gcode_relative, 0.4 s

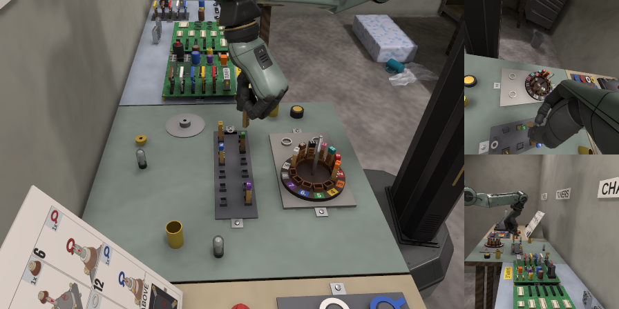R 488 332 127, 27 -11 -96, -82 50 -28, 0, tips 26 28 150, 26 50 139, 7 43 87, -13 42 77. Camera 454 967 572, 9 -74 -66, -99 -12 1

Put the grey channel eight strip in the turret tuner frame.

G91 G1 X-8.2 Y30.3 Z8.2 A-0.4 B0.0 C-32.8 S0.3
